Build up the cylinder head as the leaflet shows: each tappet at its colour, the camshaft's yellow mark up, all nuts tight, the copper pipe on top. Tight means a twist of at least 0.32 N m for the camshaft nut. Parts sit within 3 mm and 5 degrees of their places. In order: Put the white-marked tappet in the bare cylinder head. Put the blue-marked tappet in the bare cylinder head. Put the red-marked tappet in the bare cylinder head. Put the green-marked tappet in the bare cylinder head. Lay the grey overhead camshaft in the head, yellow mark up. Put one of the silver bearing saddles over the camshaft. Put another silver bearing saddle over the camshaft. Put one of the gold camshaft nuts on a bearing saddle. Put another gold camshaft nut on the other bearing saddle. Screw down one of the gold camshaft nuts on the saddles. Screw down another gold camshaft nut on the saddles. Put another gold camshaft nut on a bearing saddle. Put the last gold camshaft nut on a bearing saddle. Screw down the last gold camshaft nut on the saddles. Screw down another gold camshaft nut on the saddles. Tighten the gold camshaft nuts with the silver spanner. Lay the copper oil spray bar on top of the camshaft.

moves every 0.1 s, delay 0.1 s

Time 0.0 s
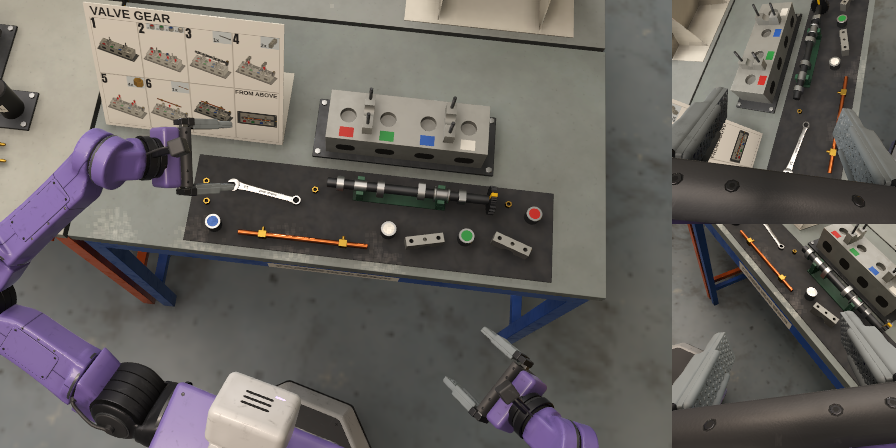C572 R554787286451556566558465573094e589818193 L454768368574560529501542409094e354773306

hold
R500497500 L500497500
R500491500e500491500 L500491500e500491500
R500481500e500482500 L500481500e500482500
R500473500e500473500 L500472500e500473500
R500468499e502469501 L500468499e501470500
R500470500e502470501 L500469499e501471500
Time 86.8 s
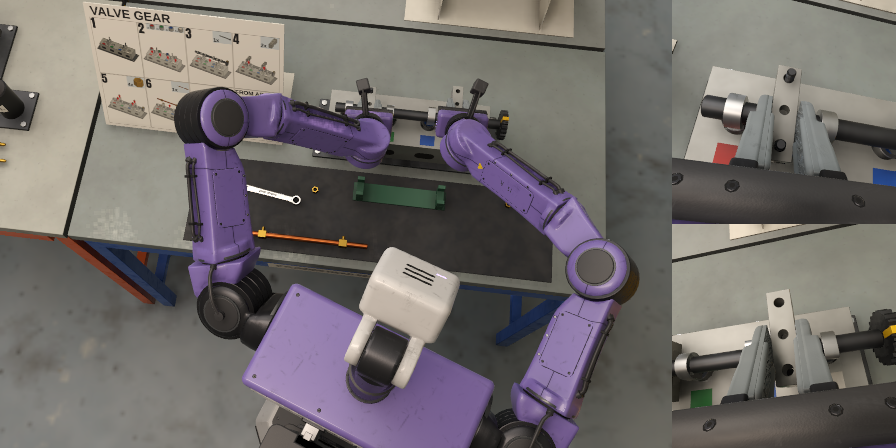C572 R563818419508568573599500489022e601751313 L518829425508568573599500490022e452737370

R500500500 L497503499500503500500
L496503499
R499500500
hold
hold
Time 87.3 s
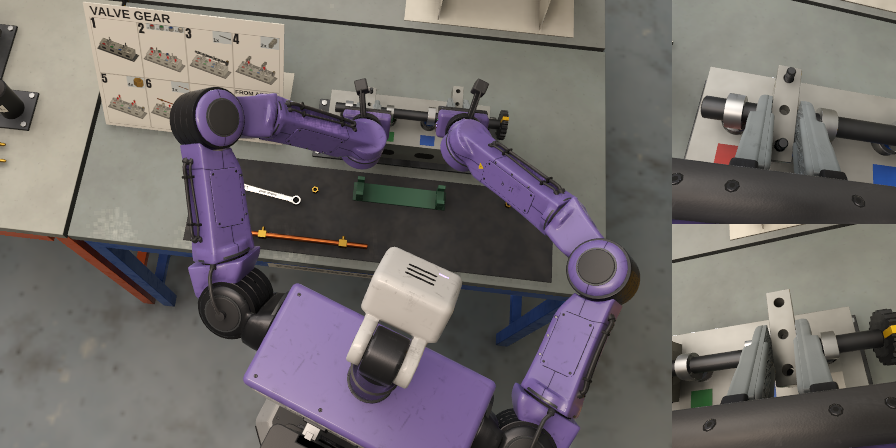C572 R563818419508568573599501489022e601751313 L518828424510568573599499487022e450737370

R499500501
R499498501
R498496501500501500500
R498498501 L496503500
R499502500 L497503500
R499505500
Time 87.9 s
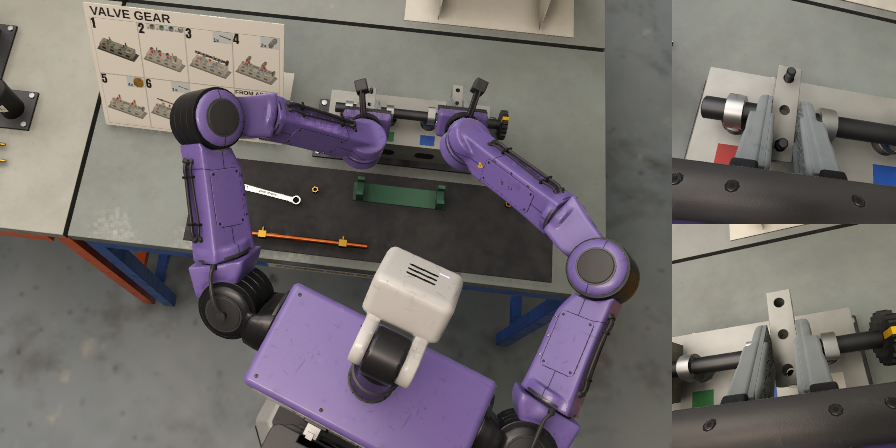C572 R563818419508568573599501488022e600751313 L518828424510568573599499487022e450737370

R499506500
R499506500
R499507500
R499507501
R499507501
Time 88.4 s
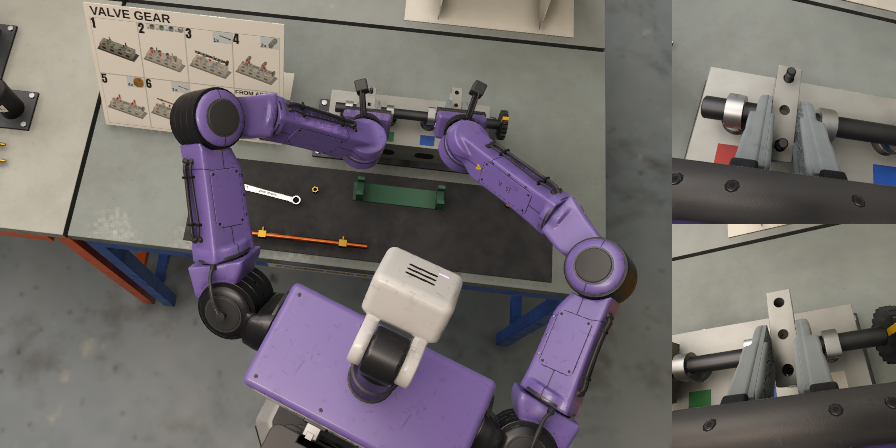C572 R563821419508568573599501488022e600753314 L518828424510568573599499487022e450737370

R499506500
R499506500
R499507500
R499507500
R499507500
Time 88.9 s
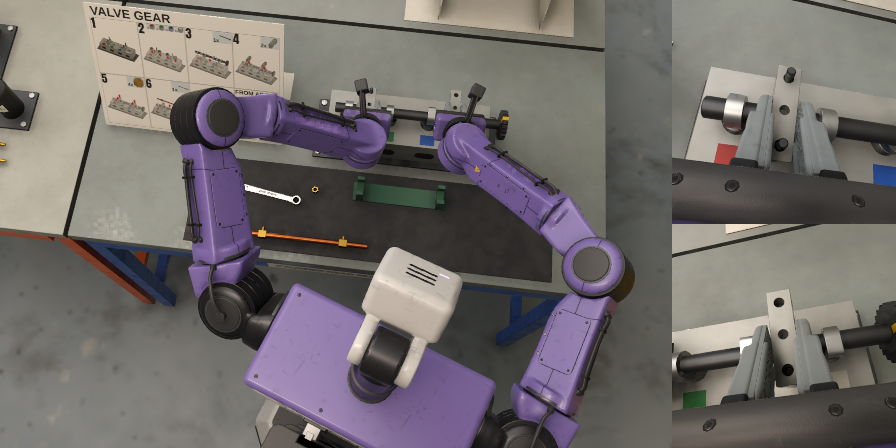C572 R563823419508568573599501488022e600754314 L518828424510568573599499487022e450737370

R499506500
R499506500
R499506500
R499507500
R499507500
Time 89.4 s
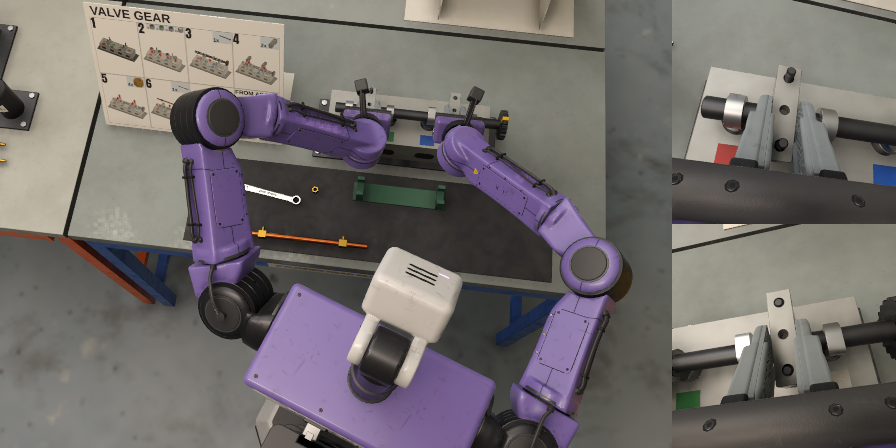C572 R563826419508568573599501488022e600756314 L518828424510568573599499487022e450737370

R499507500
R499506500
hold
hold
L499500500500500500500
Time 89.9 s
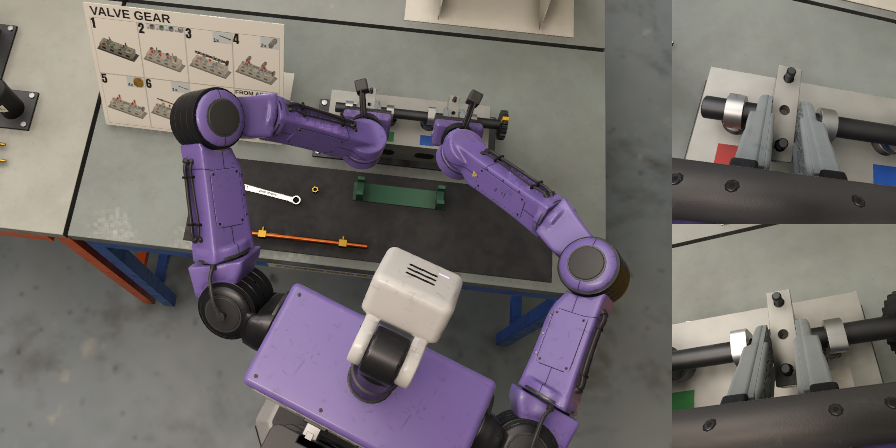C572 R563828419508568573599500488022e600757315 L518828424510568573599499487022e450737370

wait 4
L500500500
hold
hold
hold
R499501500500500500510 L499500500500500500510
R499501500500500500508 L499500500500500500508
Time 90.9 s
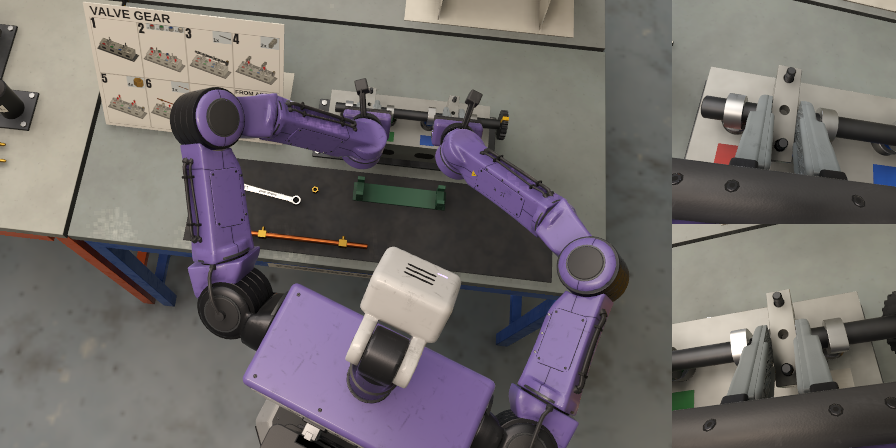C572 R563829419509568573599500488027e600757315 L518828424510568572599499487032e450737370

hold
R500499500
R501495499 L500496498
R500485494 L498487494
R502475486499500500500 L494475490498499500500
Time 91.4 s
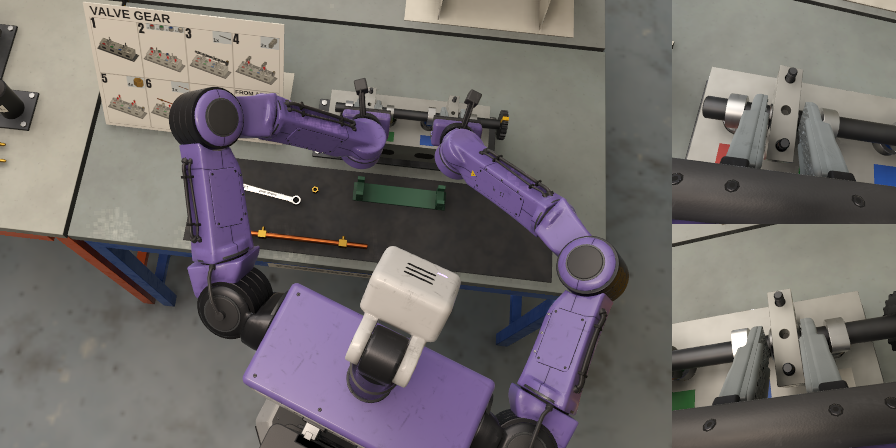C572 R563827419509568573599500488030e600756314 L518827424510568572599499487030e449736369

R509472472496501501500 L486464486495498500500
R520478459492502502500 L475466485489495499500
R530491445488503503500 L460490486479490499500
R536502437486504503500 L446517486471486498500
R539512433485504503500 L437533480467485498500
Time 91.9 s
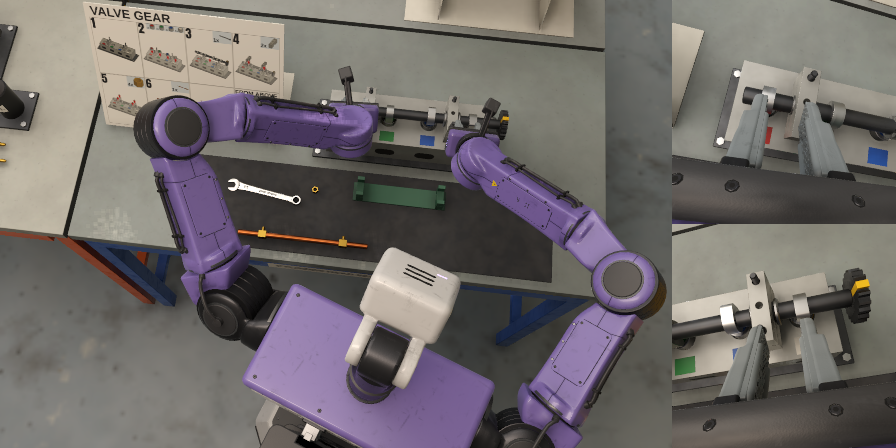C572 R573820398509577563599502484030e612746303 L503821418503584554600496500030e435732363

R539516433484504503500 L435533469468485498500
R539518431484504503500 L438523455470486498500
R535516435485504503500 L446514448474488498500
R527512449488503502500 L462506456481492499500
R518508467492502502500 L477502469488495500500
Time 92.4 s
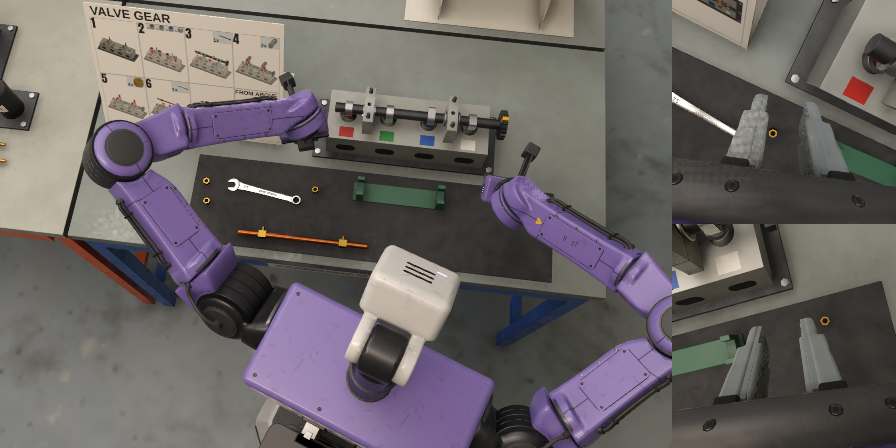C572 R586826372508588547598503479030e626743286 L480828400500598520598496518030e413742354

R512507480494501501500 L486501481492497501500
R511506485495501501500 L488501485494497501500
R510505484495501500500 L488501485494498500500
R509504482496501500500 L488499484495498500500
R509503482496501501500 L488499483495499500500e481528490
